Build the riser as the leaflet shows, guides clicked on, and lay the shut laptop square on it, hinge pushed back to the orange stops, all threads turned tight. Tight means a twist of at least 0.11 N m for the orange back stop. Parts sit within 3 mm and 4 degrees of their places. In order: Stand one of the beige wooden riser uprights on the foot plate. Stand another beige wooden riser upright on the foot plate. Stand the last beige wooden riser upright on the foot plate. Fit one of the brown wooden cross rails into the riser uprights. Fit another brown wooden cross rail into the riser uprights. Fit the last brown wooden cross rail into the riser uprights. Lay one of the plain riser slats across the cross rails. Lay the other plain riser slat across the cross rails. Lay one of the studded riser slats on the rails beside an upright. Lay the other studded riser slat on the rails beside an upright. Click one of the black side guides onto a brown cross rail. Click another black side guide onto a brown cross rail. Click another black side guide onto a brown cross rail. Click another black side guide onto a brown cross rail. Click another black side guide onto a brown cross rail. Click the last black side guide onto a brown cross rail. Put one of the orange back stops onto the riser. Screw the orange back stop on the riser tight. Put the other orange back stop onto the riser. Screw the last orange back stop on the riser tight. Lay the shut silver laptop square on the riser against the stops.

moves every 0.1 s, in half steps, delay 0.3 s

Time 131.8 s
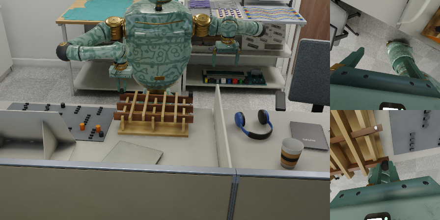C531 R447717655500600500400500505020e377670671 L580694684499600501401500487110e630660732

hold
hold
R500500500
hold
R500500500500500500518
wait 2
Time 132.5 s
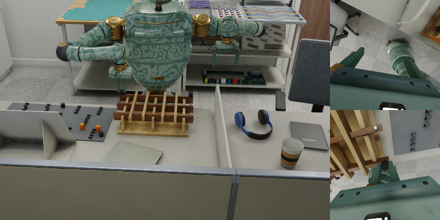C531 R447718655501600500400501505020e376671672 L580694684499600501401500487110e630660732

hold
R500496500
R500476500
R496456491
R483460459500502500500
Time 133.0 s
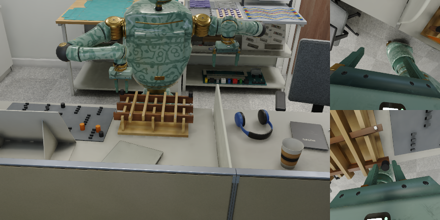C531 R447718655501600500400501505038e376671671 L580694684499600501401500487110e630660732

R472480425
R465498406501502502500
R465506400
R465510400498502501500
R462510399498502501500
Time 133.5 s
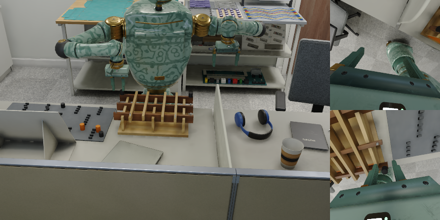C531 R442711641501600500400501506038e376666671 L580694684500600501401500487110e630660732

R462510399498502501500
R464512398498502501500
R465520400498502501500
R465530404498502501500
R470554421
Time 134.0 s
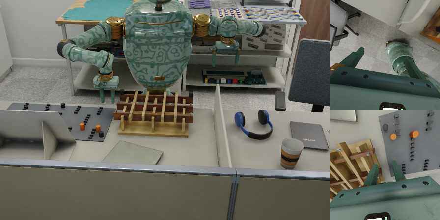C531 R433714614501600501400501508038e381665665 L580694684500600501401500487110e630660732

R478574442496502502500
R488572468
R495556489
R499530498
R498510501
